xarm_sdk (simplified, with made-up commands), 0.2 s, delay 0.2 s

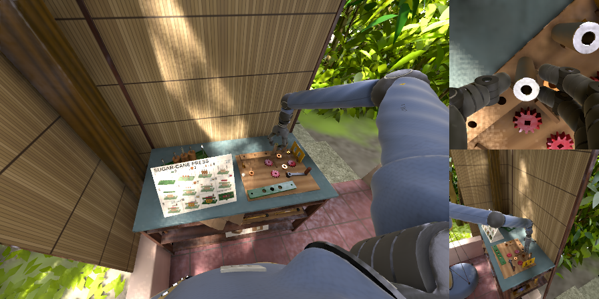R 826 -566 92, 0 0 -100, -75 -66 0, 32, tips 0 -28 176, 15 26 178, -15 27 178. Base. Head -13 46. Camera 137 -27 870, 68 -15 -72, -22 -98 0
arm.set_servo_cartesian([826.2, -566.3, 92.2, 179.9, 0.0, -49.0])
arm.set_gripper_position(178)
arm.move_thumb(0.0, -27.9, 176.3)
arm.move_index(15.2, 26.5, 177.9)
arm.move_middle(-15.2, 26.6, 178.0)
base.move(0.0, 0.0, 0.0)
head.move(-12.7, 45.7)

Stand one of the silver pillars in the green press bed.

arm.set_servo_cartesian([825.9, -566.3, 92.2, 179.9, -0.1, -49.0])
arm.set_gripper_position(127)
arm.move_thumb(0.0, -23.8, 176.3)
arm.move_index(15.2, 22.0, 177.9)
arm.move_middle(-15.2, 22.1, 178.0)
base.move(0.0, 0.1, 0.0)
head.move(-12.6, 45.7)
